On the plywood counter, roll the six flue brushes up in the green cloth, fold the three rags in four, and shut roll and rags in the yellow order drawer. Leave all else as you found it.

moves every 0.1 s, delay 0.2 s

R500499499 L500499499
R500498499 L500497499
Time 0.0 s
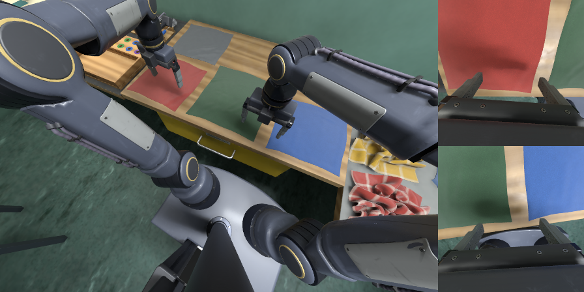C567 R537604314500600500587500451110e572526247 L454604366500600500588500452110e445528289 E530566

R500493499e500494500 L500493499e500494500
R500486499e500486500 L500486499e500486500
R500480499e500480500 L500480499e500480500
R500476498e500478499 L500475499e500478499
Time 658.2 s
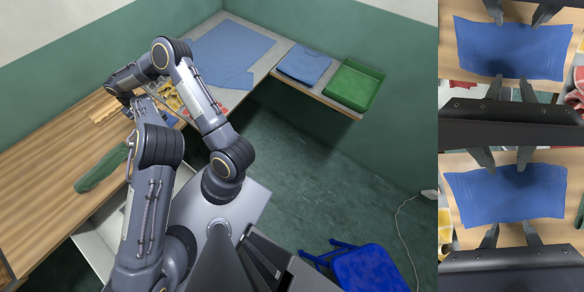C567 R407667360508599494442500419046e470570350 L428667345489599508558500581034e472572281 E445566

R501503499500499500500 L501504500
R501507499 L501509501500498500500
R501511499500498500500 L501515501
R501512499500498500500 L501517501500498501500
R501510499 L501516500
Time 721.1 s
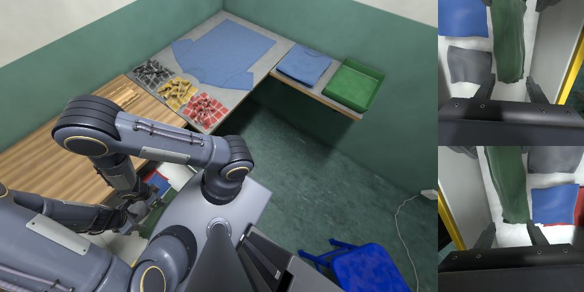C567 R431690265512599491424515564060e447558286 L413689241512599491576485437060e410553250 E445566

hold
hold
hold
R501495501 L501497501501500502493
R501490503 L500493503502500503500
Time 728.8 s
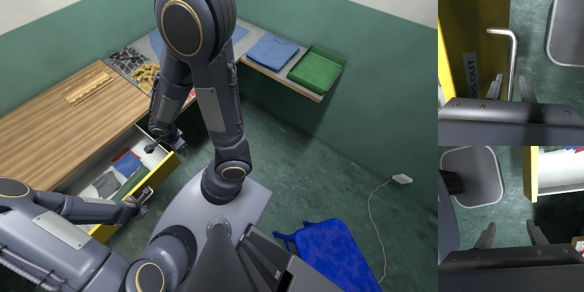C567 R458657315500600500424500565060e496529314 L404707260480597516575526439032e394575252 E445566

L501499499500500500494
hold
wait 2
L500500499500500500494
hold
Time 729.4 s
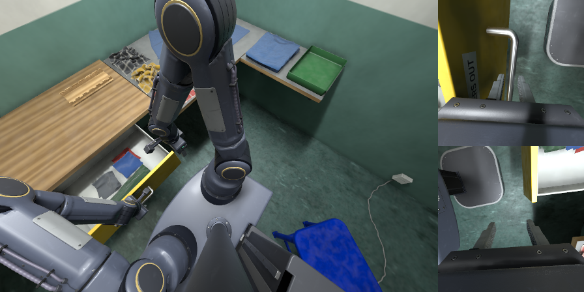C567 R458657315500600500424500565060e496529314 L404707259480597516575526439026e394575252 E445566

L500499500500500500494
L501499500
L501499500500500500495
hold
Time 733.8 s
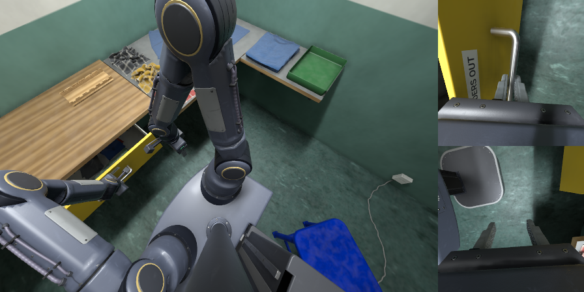C567 R458657315500600500424500565060e496529314 L366707290462587530569548446012e395579256 E445566

L482499515504501505500e493510497
L483499515504501504500
L483499515503501504500
L483499515503501504500
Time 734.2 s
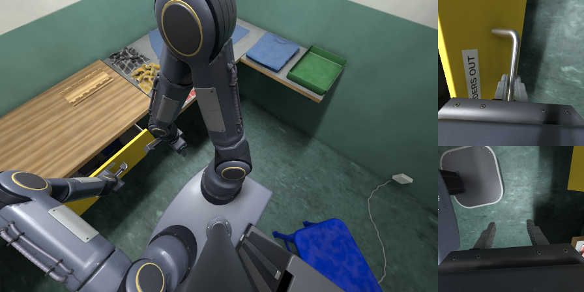C567 R458657315500600500424500565060e496529314 L358707296457584534566555448012e394583256 E445566

L483499515503501504500
L485499514
L487499512502501502500
L489499510502501502500
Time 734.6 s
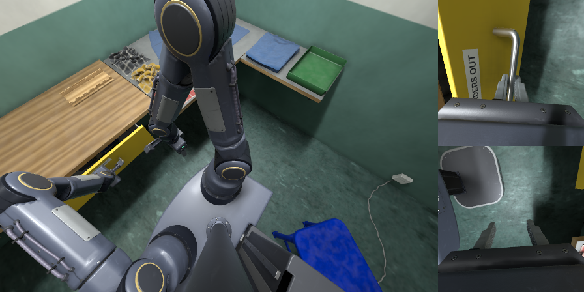C567 R458657315500600500424500565060e496529314 L350707302453580537563560450012e393587257 E445566

L490499509
L490499509501501502500
L492499508
L494499506501500502500
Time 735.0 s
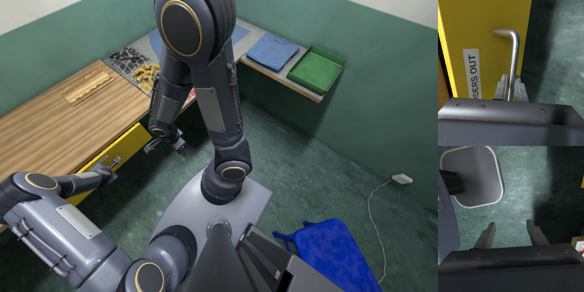C567 R458657315500600500424500565060e496529314 L345707306452579539562562451012e393589258 E445566

L496499504
L500499502
L504499498500501500500
L503499499
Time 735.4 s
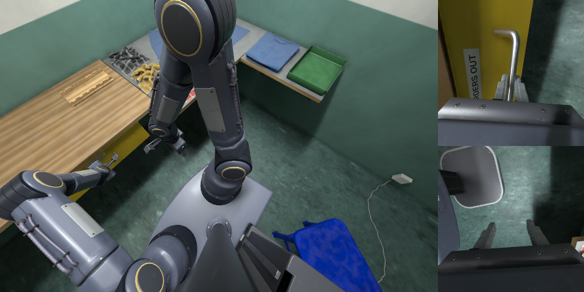C567 R459657315500600500424500565060e497529313 L342706309450577540560564452012e394591259 E445566

L502499499
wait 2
L502499499
L502499500
L501499500
L500499501
hold
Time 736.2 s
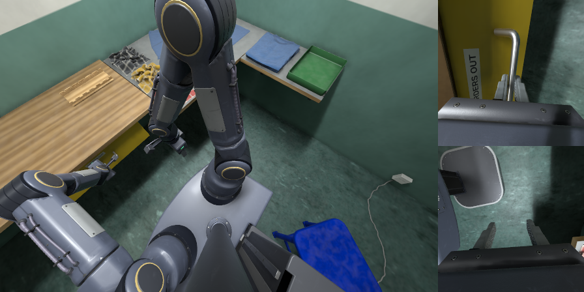C567 R458657315500600500424500565060e496529314 L341706310450577540560564452012e394591259 E445566

L500499501
hold
hold
L501499500500501500522
hold
L502499500
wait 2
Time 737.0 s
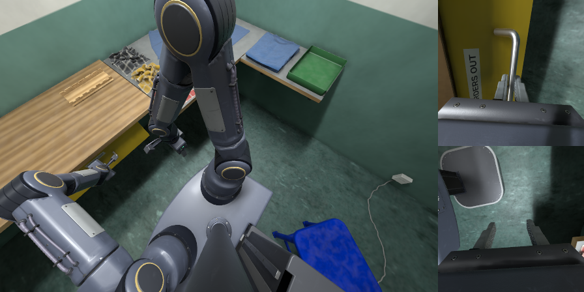C567 R458657315500600500424500565060e496529314 L341706310450577540560564452022e393591259 E445566

L500499498
L502497497
L504495496
L506491495
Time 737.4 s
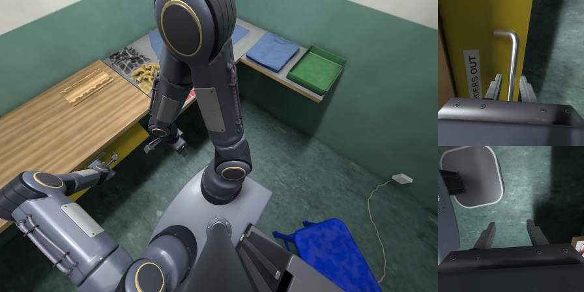C567 R458657315500600500424500565060e496529314 L342706309450577541560564452034e393591259 E445566

L507488494
L510483492e501483494
L513481490e502480493
L514476487e505474492
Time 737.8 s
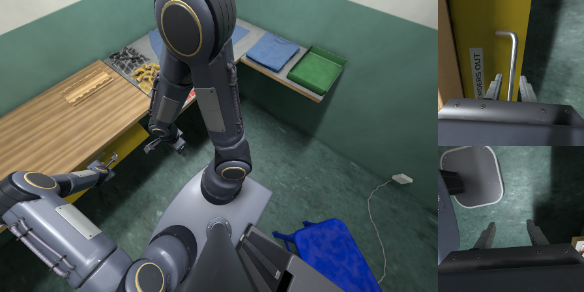C567 R458657315500600500424500565060e496529314 L345702307450577541560564452034e394585257 E445566

L516474487499500498500e509470493
L517471486497500496500e514465494
L517470486495500495500e518465496
L517470486495499495500
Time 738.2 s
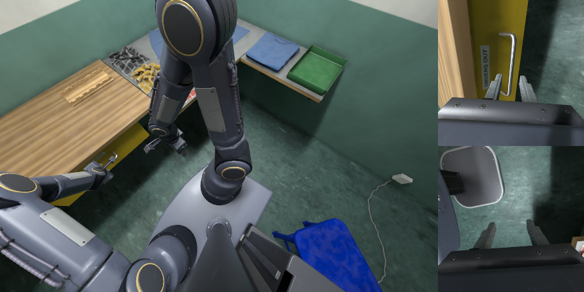C567 R458657315500600500424500565060e496529314 L351691302452579539561562451034e397572254 E445566

L517469486495500494500
L517469486495500494500
L516469486495500494500
L516472487496500495500
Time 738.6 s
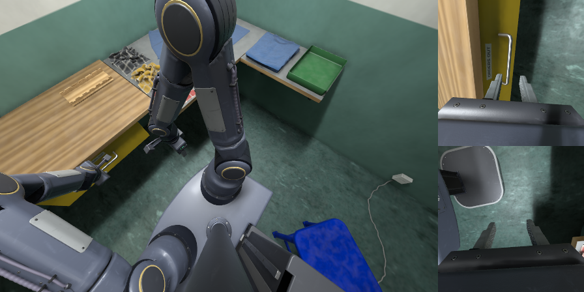C567 R458657315500600500424500565060e496529314 L358678296459585533566553447034e407558252 E445566

L513476488496500495500
L511480490496500496500
L509483493497500497500
L507488495498500498500
